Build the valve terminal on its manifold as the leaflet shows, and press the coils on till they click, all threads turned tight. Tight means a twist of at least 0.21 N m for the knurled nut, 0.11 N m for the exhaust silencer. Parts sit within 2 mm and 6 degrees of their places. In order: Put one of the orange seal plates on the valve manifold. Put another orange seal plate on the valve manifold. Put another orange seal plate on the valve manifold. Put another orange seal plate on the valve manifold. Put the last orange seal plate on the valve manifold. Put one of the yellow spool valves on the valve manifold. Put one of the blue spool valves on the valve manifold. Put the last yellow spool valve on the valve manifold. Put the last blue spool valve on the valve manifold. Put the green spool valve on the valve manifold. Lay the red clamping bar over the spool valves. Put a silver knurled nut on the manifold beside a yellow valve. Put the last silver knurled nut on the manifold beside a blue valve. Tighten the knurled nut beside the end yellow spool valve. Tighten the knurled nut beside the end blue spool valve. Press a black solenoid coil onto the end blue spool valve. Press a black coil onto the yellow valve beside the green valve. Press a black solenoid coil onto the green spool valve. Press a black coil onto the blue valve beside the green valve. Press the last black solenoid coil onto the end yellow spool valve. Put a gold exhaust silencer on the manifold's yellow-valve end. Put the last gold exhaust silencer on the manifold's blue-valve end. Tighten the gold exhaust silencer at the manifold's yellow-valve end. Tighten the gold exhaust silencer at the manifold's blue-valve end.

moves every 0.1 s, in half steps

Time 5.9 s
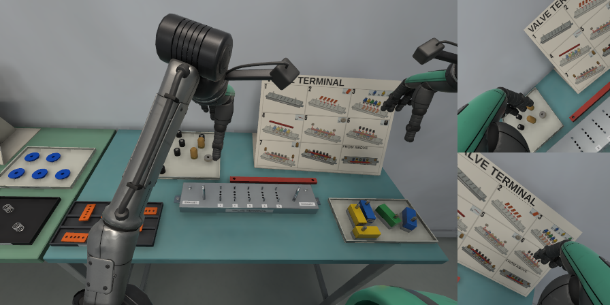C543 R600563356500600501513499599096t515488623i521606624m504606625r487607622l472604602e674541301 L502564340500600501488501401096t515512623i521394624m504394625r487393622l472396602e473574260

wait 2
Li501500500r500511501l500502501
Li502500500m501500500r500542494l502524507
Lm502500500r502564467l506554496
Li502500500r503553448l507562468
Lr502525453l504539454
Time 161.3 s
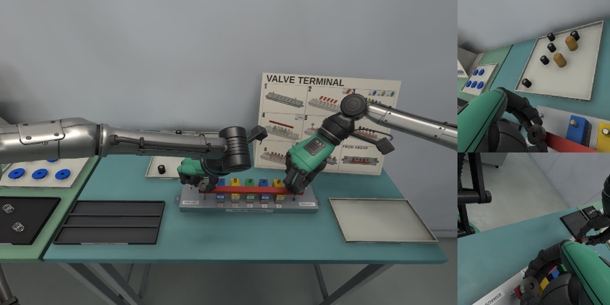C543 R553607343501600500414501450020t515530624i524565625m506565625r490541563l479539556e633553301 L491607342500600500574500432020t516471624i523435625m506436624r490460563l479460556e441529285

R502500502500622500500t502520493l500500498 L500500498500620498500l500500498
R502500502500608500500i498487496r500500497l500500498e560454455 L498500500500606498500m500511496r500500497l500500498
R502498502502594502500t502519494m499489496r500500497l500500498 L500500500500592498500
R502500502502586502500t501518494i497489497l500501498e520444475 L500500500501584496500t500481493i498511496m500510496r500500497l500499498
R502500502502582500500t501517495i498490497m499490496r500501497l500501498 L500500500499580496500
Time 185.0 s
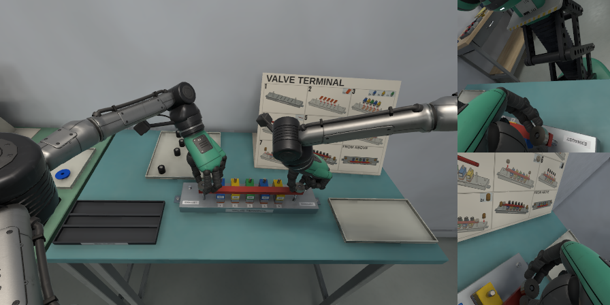C543 R553607343500600500590500543021t515528624i524564625m506566625r491540565l479539559e603526304 L491607342500600500432500573022t515473624i524436625m506437625r490460565l479461559e442547290

R502500500500506500500t503533486i497485494m499484492l501500497 L500500500500506498500t504465486i498517494m499515493l501500497
R502498500500516500500t502524491i498490496m500489495r500500497e490500500 L500500498500516498500t504468487r500500497
R504498501500530500500m500489495r500500497l501501497 L503500496500530500500t504470488i497517494r500500497l501499497e520494516
R504498499500542500500t504525490i499490496m500488495 L503498496500542500500t503472489m500512495
R504498499500550500500t505526490i499490497r499500497 L501498496500550500500t501475491i497515495m501510496r500500497l500500498
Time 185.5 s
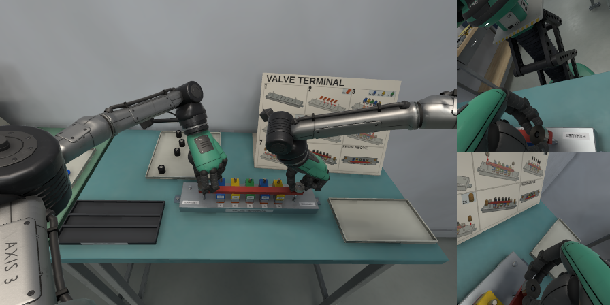C543 R553607343499600500598501521019t511529624i524562624m506566625r491540561l479540555e600527305 L491607342501600500450500587019t518471624i523436625m505439624r490460561l479460555e445547293

R505498497500552498500i499491497r499500497l500500498 L501500496500552500500t499477492i499514496m501508497r500500497l500500498
R505498497500554498500t509525491i498493498l500500498 L501500496500552500500t496479493i499514496m501506497l500500498e531494519
R503498494498554500500t510524491r500501497l500500498 L499500496500554500500t493480493i499513496m500505498r500499498l500499498
R503498494498550500500t512523492i498495498m499488495l500501498 L497500495500550502500t491482494i499511497m500503499r500499498
R503498494498540500500t512522493i498496499 L495500495500540502500t490484495i499510497m500502499l500499499
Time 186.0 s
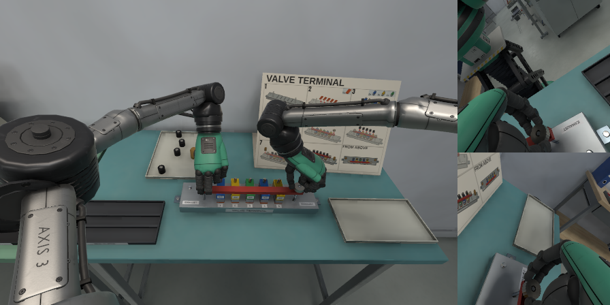C543 R553607344500600500597500477019t508529623i524561624m507566625r490541557l479541552e596532306 L491607342500600500492500600019t521471624i524435626m505440624r490459557l479460552e452546297

R501498494500528500500t513522493m499489496r500501499 L494498497500528500500t489485495i499512496m501501499r500499499l500499499
R501498496500516500500t514522493r500502499l500501499 L498498498500516500500t489485495m501502499
R501498494t506513497i499497499m499494498r500501500 Lt495492498i499506499m501501500
Rt498501500i500500499m500499500r500499500l500500501 Lt505500500i500501500m500501500r500501500l500501500
Rt494499500i501501500m500501500l500499501 Lt507502500i500499500m499499500
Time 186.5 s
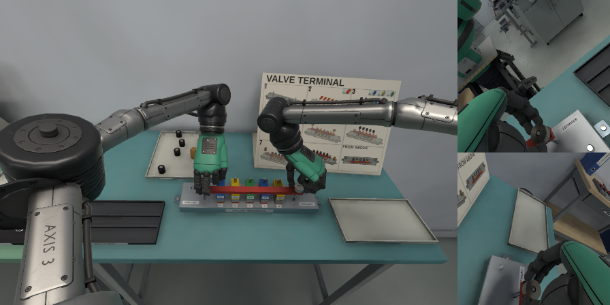C543 R554607344500600501595500468021t512527624i524561624m506566625r490541557l478541552e595534307 L491607342501600499502501600021t516472624i524434626m506439624r491459557l478459551e454546298

Rt496499499i500502500m500502500 Lt506502500m499498500
Rt497499499i500502500m500502500 Lt504502500i500498500m500497500
Rt499499499i500503500m500503500 Lt502502500i500497500m500497500
Rt501494500i500508500m500505500r500500503l501500502 Lt499506500i500494500m500492500r500500503l500500503
Rt504495501i499510501m500504500r500499504l500500503 Lt497505500m501492500r500501504l501501503
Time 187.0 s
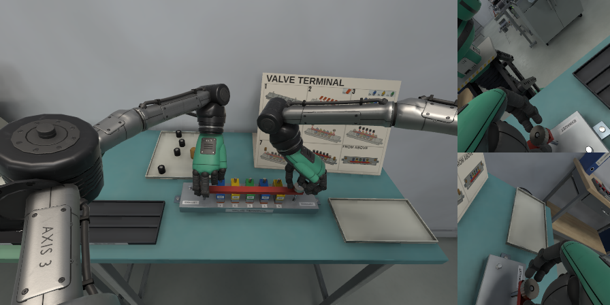C543 R553607343500600500595500468031t509523623i524568624m506571625r490540558l478541553e595534307 L491607342500600500502500600031t520478624i524429626m505433624r491460558l478460553e454546298

Rt505497501i499507501r500500507l500499503 Lt496503501m501493501r499499505
Rt504499501l501498503 Lt496500500r500500505l501501505
Rt503500500l501498503
Rr500500502l501499503 Lr500499503
Rr500500502 Lr500500502l500500502
hold
